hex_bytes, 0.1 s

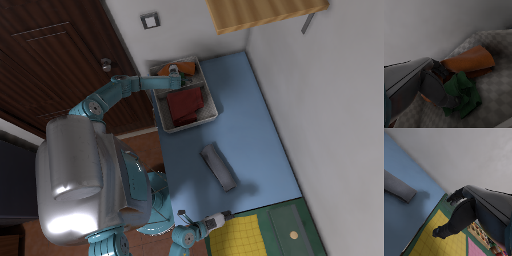R 42 1081 8, 26 96 9, 91 -27 31, 80, tips 15 -1 124, 21 94 126, 4 94 125. L -188 1210 840, -3 97 25, 27 25 -93, 64, tips 15 -8 123, 20 -88 122, 6 -87 123. Base. Camera 2044, -7 93 37, 100 7 0

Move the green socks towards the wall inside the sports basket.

8008008008008008002958008008008008008008008008008008087EC8008008005588007F080C8008008007F680B80C800800800
